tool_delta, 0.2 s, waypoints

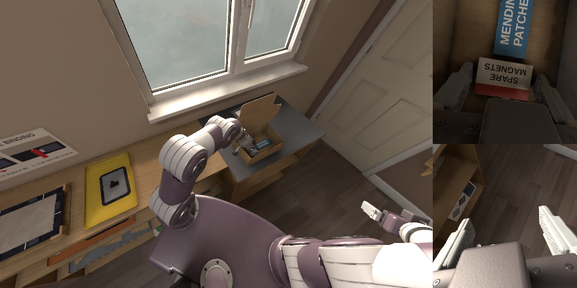R 560 522 90, 43 73 53, 86 -16 -48, 94. L 219 753 505, 45 86 24, 46 1 -89, 89. Base. Head 23 54. Camera 774, 0 81 58, 100 0 0

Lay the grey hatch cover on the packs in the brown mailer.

R500500500 L498499499 B500500500
